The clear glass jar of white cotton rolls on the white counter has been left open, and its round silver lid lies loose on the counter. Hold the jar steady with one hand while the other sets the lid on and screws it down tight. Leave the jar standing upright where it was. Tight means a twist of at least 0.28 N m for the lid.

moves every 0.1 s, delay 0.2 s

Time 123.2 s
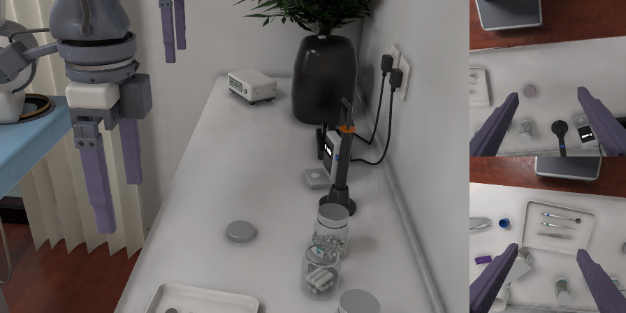C529 R469571347500600500511500599080e403474344 L471561457500600500511500599080e405473437

hold
R503503502501502500500 L502502498500498500500
R507507505504505501500 L505505495500494500500
R513513509507509502500 L510510491500489500500
R518519513510513503500 L514514488500484500500
R522523516512516504500 L517518485500480500500
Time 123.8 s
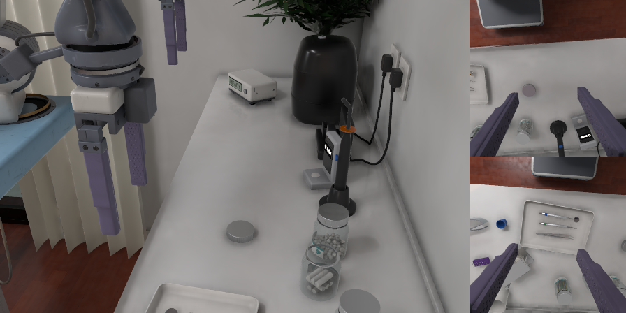C529 R471573348499600504516496599080e407474344 L473563456500600500504500600080e407473437

R524524516514518504500 L517519485500479500500
R523524516514518504500 L517519485500478500500
R523523516514518503500 L516519485500478500500
R522523516513518503500 L516520486500478499500
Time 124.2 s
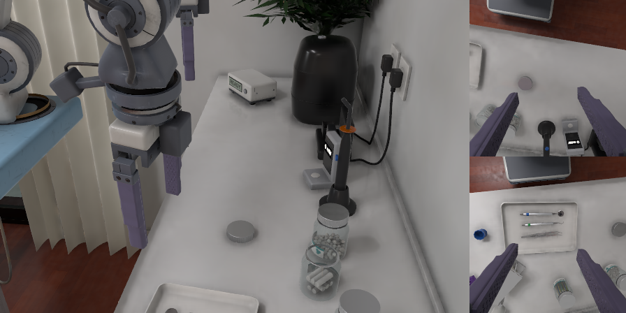C529 R479581354496598520537483591080e420478343 L479569451500600500479500598080e414474438

R522523516513518503500 L515520486500479499500
R521522515514518504500 L514520487500479499500
R522521515514518503500 L514520487499479500500
R522521514514518503500 L514521488499479500500
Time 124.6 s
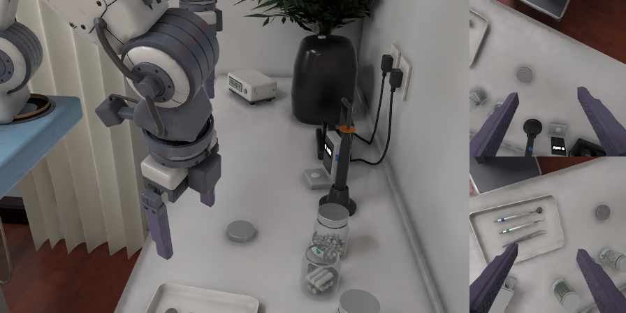C529 R487589360498593537557471577080e431484341 L484576446500600501454499589080e422475438

R521521514513517503500 L513521488500479500500
R520520514513517504500 L512522489500478500500
R520520513513518504500 L512522489500478499500
R519519513514518504500 L512522490500479499500
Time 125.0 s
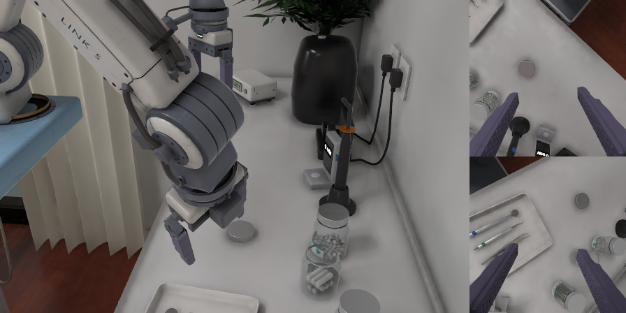C529 R494597365503586551573463557080e441490338 L489584442500600500432499574080e430478437

R519519512514518503500 L511522490500479499500
R519519512514518503500 L511522491500479500500
R518518511513518503500 L510522491500478500500
R518518511513518503500 L509522492500479500500
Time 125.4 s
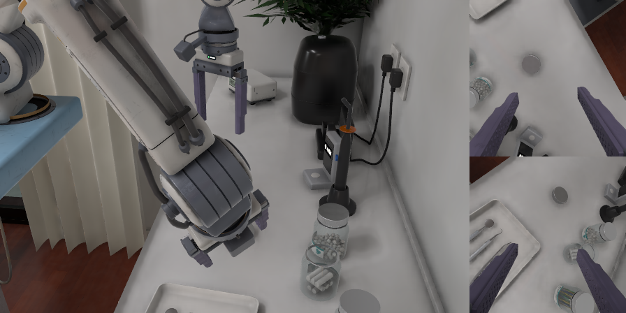C529 R502605371513575565586459530080e449498336 L494593438500600500413500550080e437481436

R517517510513518504500 L508523492500479500500
R517517510514518504500 L508524493500479500500
R517517509514518504500 L508524493500479499500
R516517509513518503500 L507524493500479499500
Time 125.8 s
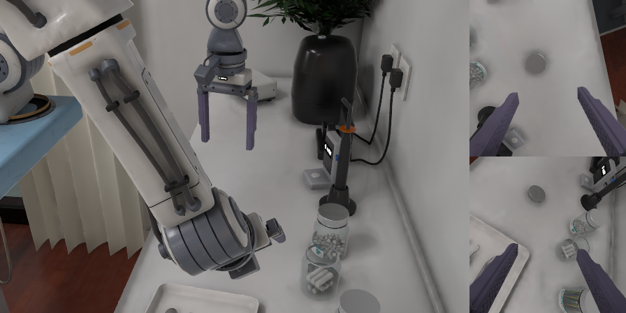C529 R507610374523566571592461507080e455505334 L497601435499600500404499529080e444485435

R515516508513518503500 L506524494499478499500
R514516508513518503500 L506524495499478500500
R514516507514518504500 L506525495500478500500
R514516507514518504500 L505525495500479500500
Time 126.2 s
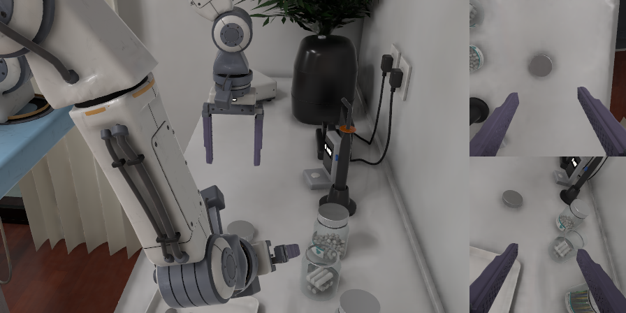C529 R513616377537555575592466480080e461514333 L499609433500600500400500502080e451490434

R513515507513517504500 L505525496500479500500
R513515506513518503500 L504525497500479500500
R512515505513518503500 L503525497500479500500
R511515505514518504500 L502526497500479499500
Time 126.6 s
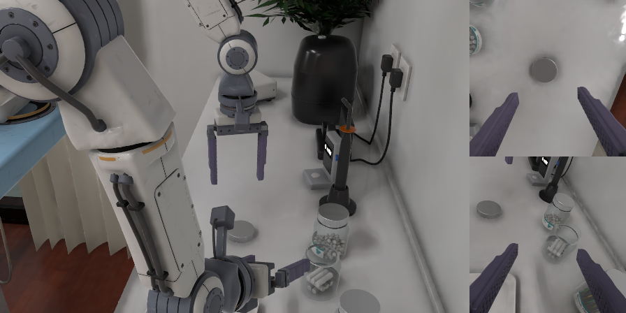C529 R518622380550545574586476455080e465523335 L501618432500600500403500476080e457496433

R511514504514518504500 L502526498500479499500
R510514504513517504500 L502526498500479500500
R509513504512517503500 L501525499500480500500
R507511503511514503500 L501522499500483500500
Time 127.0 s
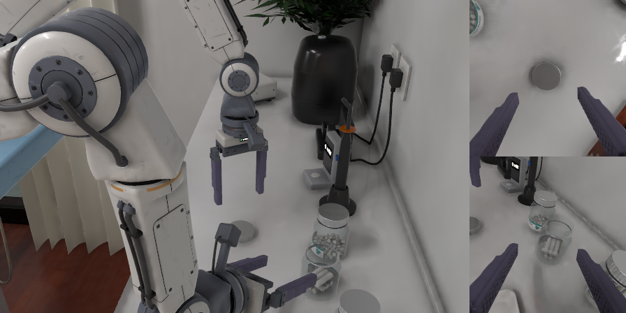C529 R522628381565535567573491433080e469532339 L502629431500600500414500448080e463502433

R505508502508511502500 L500516500500487500500
R503505500505507501500 L500509500500492500500
L500504500
hold
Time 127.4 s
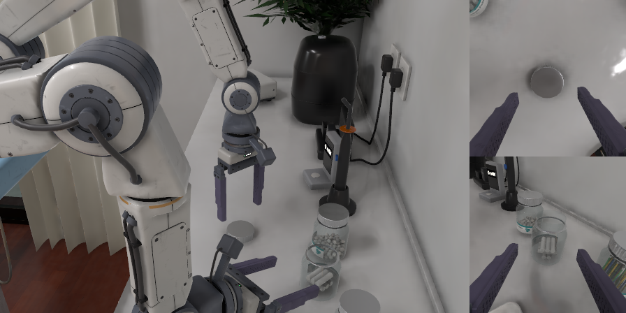C529 R524630382573531561565500424080e470538343 L502634431499600500423500436080e466506432

hold
hold
R507502506 L500505500
R515505512 L501511500
R525509521 L501519500
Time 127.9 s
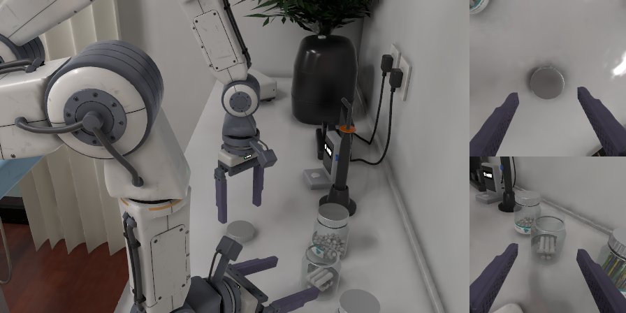C529 R524631382573531561564500423080e471538344 L502635431500600500423500436080e467507432

R530512526 L501523499
R532513526 L500525499
R529512524 L501523500
R522509518 L500517500
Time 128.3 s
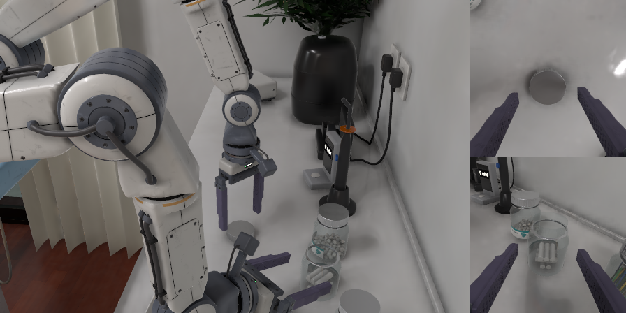C529 R534635391573531561564500423080e471544350 L502643430499600500423500436080e471513432

R515506512 L500511500
R508503506
L500502500
hold
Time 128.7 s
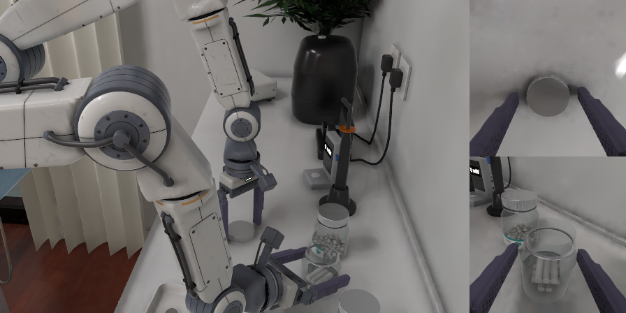C529 R541637396573531561564500423080e471548354 L502647430500600500423500436080e473517432

hold
R500500500500500500460 L500500500500500500460
R500500500500500500460 L500500500500500500460
R500500500500500500460 L500500500500500500460
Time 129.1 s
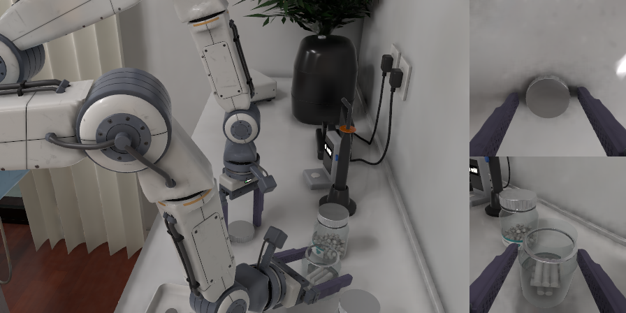C529 R541638396573531561564500423066e471548354 L502648430500600500423500436075e473517432

R500500500500500500490 L500500500500500500490
R499500500500500500490 L500498500500500500490
R499500500500500500490 L500492500500499500490
L501483499
L503469496500497500500
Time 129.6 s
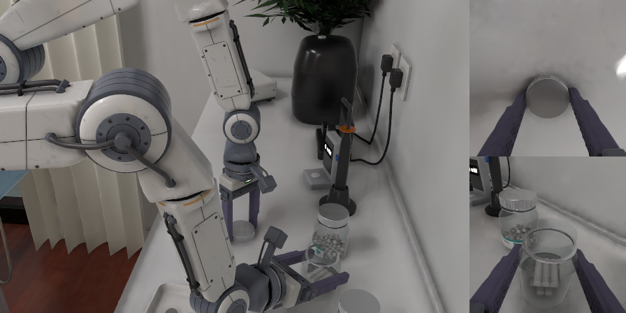C529 R541638396573531561564500423067e471548354 L502647430500600500423500436056e472516432

R500500500 L506457492500495500500
L513450486500493500500
L519450479500493500500
L527457470500492500500
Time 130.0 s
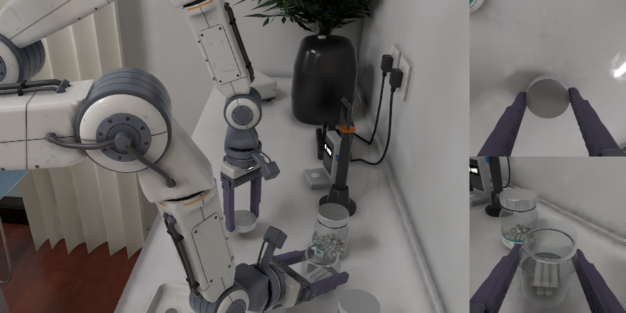C529 R541638396573531561564500423067e471548354 L504636429500600500426500432056e467507431

L532465464500492500500
L537476459500492500500
L539484456500493500500
L540493455500493500500
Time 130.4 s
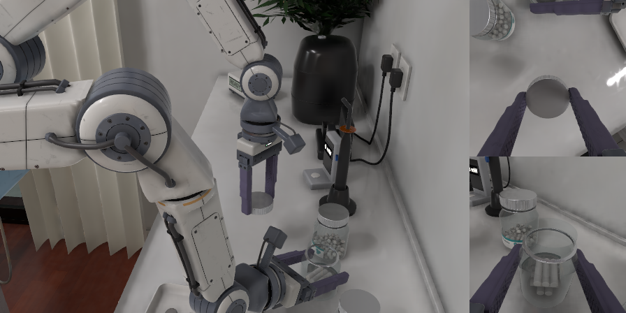C529 R541638396573531561564500423067e471548354 L514621418500600500433500425056e464504425

L540498455500493500500
L537503458499494500500
L533505463499495499500
L525505472499496499500
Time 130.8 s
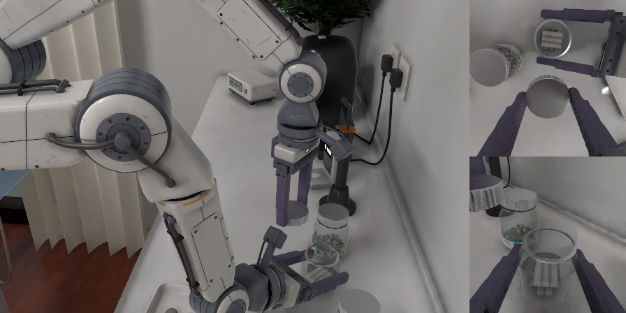C529 R541638396573531561564500423067e471548354 L528618402499600501440500420056e470516417

L517503482
L508502490
hold
L501500499
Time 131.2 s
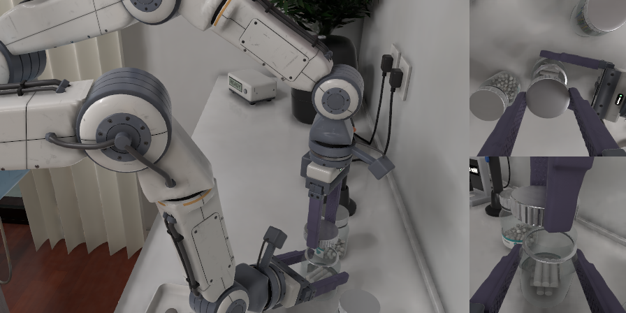C529 R541638396573531561564500423067e471548354 L537620393500600500444500417056e473525413

hold
hold
hold
hold
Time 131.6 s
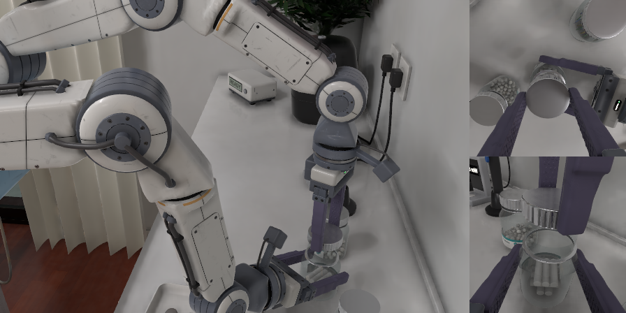C529 R541638396573531561564500423067e471548354 L537620393500600500444500417056e473526413

L499504500
L498508499
L498511499
L499511500
L500511500
L500510500
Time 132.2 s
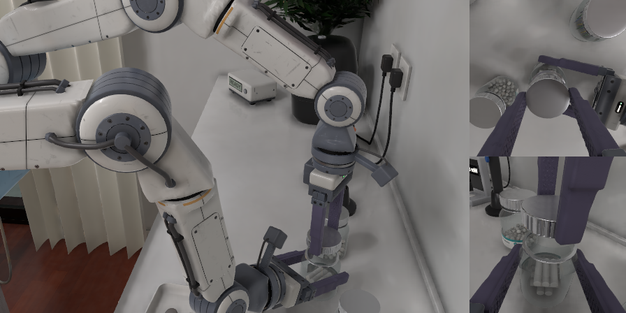C529 R541638396573531561564500423067e471548354 L537623392500600500444500417056e474527412

L500509500
L500508500500502500500
L500505500500517500500
L500503500500534500500
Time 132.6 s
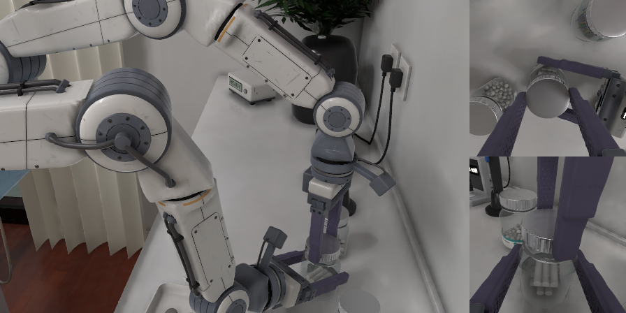C529 R541638396573531561564500423067e471548354 L537626392500600500444500417056e474529412

L500503500500551500500
L500503500500560500500
L500503500500565500500
L500503500500567500500
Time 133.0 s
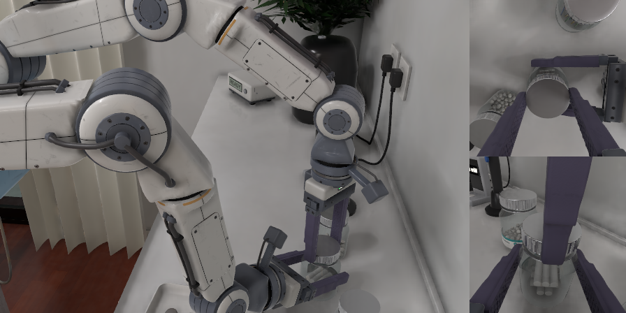C529 R541638396573531561564500423067e471548354 L537627392500600500410500457056e475529412

L500503500500568500500
L499503500500568500500
L499503500500568500500
L500503500500567500500
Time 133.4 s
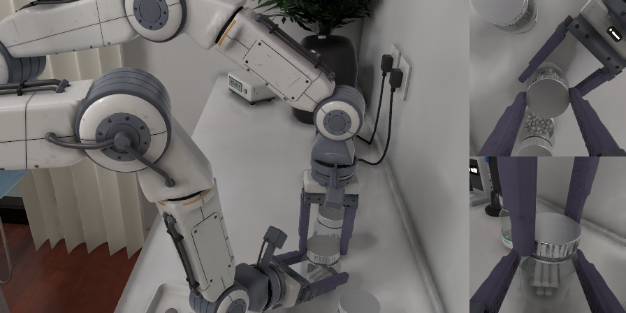C529 R541638396573531561564500423067e471548354 L537627392500600500404500527056e475529412

L500503500500567500500
L500503500500567500500
L500503500500568500500
L500503500500568500500
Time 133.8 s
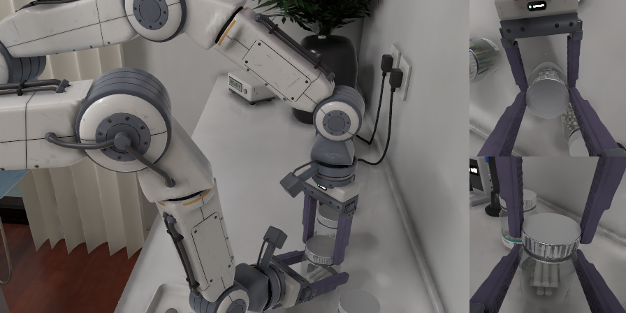C529 R541638396573531561564500423067e471548354 L537627392500600500454500589056e475529412

L500503500500568500500
L500503500500568500500
L500503500500567500500
L500503500500567500500
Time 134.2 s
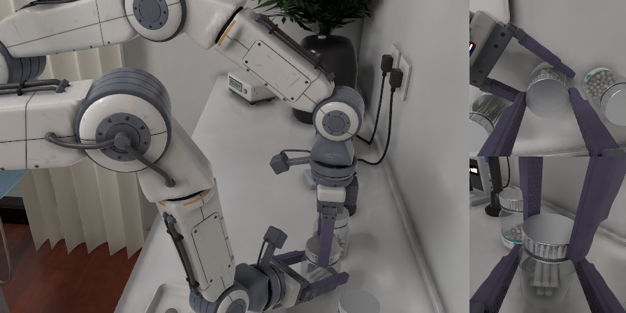C529 R541638396573531561564500423067e471548354 L537627393500600500534500594056e475529412

L500502500500567500500
L500502500500568500500
L500502500500568500500
L500502500500567500500
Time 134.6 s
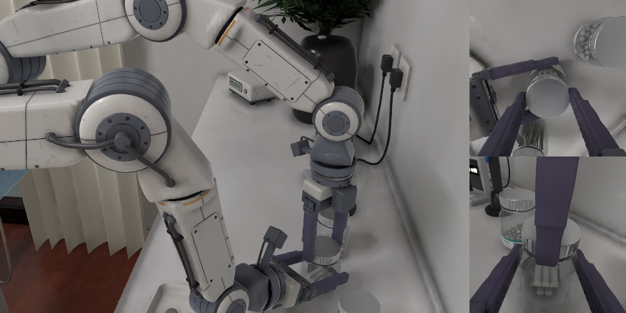C529 R541638396573531561564500423067e471548354 L537627393500600500592500539056e475529412

L500502500500561500500
L500502500500553500500
L500502500500541500500
L500502500500530500500
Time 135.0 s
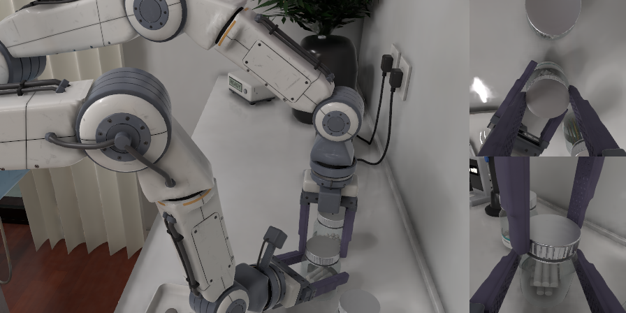C529 R541638396573531560564500423067e471548355 L537627393500600500593500464056e475529412

L500502500500518500500
hold
R500500501500498500490 L499502500
R500500501500498500490
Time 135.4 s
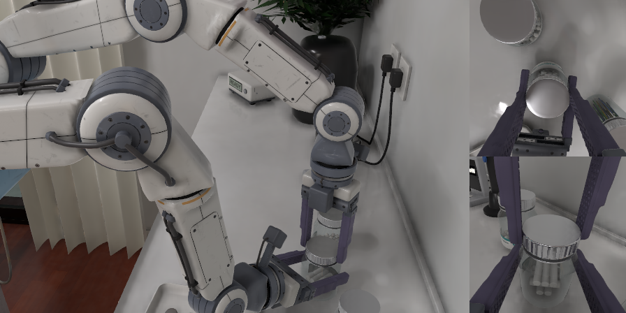C529 R541638396574531560563500422066e471548355 L537627393500600500577500437056e475530412

R500500501500499500490
hold
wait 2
L499503500500508500500
L499504500500514500500
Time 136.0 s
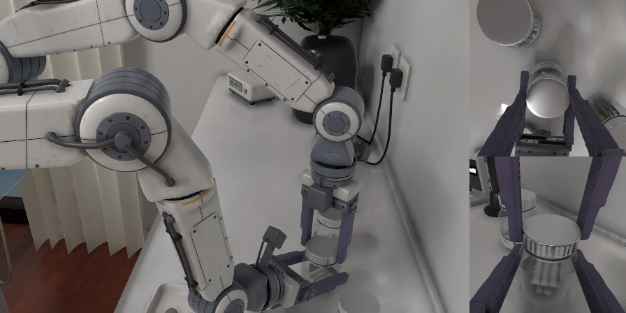C529 R541638396574531560563500422066e471548355 L537627393500600500576500435056e475529412

L499504500500514500500
hold
hold
hold
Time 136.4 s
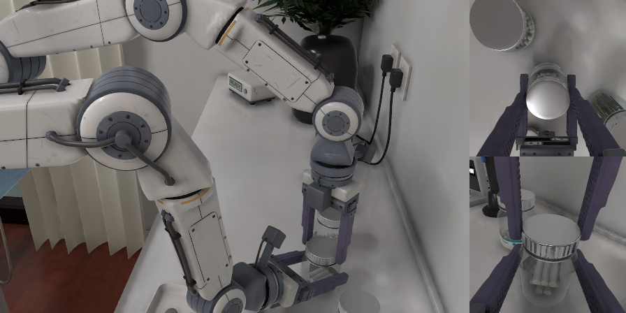C529 R541638396575531559562500422066e471548355 L537627393501600500569499428057e475529412

R500500501500497500515 L498503499501503501523
hold
hold
L500500500
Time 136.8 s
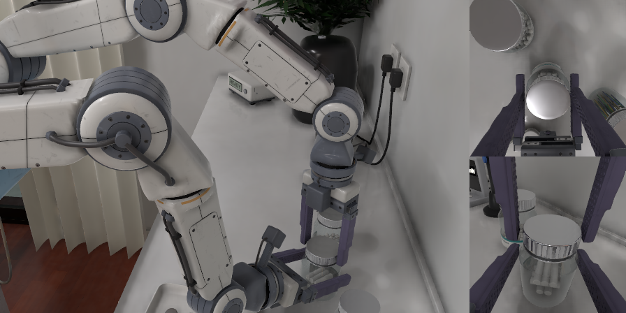C529 R541638396574530560563500422080e471548355 L537628393500600500568500427080e475530412

R499499500 L500499500
R496498497 L500494500
R490495492 L499486500
R481491484 L498473501
